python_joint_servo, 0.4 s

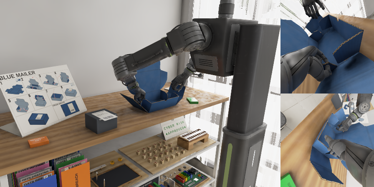R joints 50 62 -80 124 45 -49 -11, 423 -177 103, 30 -25 -92, 30 94 -16, 0, tips 54 80 67, 19 68 88, 4 71 93, -11 66 89, -26 58 77. L joints 57 36 -84 80 94 -43 -57, 510 90 38, 9 0 -100, -8 100 0, 0, tips 12 -31 91, 16 -42 91, 6 -38 50, -9 -36 45, -19 -35 43. Torso joints 797. Base. Camera -535 965 487, 74 -62 -27, -64 -77 2
right.servo_j([0.875, 1.082, -1.391, 2.165, 0.778, -0.857, -0.183])
right.gripper.move(0.000)
right.move_thumb(0.054, 0.080, 0.067)
right.move_index(0.019, 0.068, 0.088)
right.move_middle(0.004, 0.071, 0.093)
right.move_ring(-0.011, 0.066, 0.089)
right.move_little(-0.026, 0.058, 0.077)
left.servo_j([0.989, 0.632, -1.463, 1.399, 1.641, -0.754, -0.994])
left.gripper.move(0.000)
left.move_thumb(0.012, -0.031, 0.091)
left.move_index(0.016, -0.042, 0.091)
left.move_middle(0.006, -0.038, 0.050)
left.move_ring(-0.009, -0.036, 0.045)
left.move_little(-0.019, -0.035, 0.043)
torso.move(0.797)
base.move(0.000, 0.000, 0.000)

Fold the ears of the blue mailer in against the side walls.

right.servo_j([0.888, 1.039, -1.405, 2.092, 0.825, -0.840, -0.246])
right.move_index(0.020, 0.068, 0.088)
right.move_middle(0.004, 0.071, 0.094)
left.servo_j([0.979, 0.611, -1.456, 1.351, 1.673, -0.771, -1.027])
left.move_thumb(0.017, -0.049, 0.078)
left.move_index(0.020, -0.027, 0.080)
left.move_middle(0.005, -0.038, 0.053)
left.move_ring(-0.009, -0.035, 0.047)
left.move_little(-0.018, -0.035, 0.043)
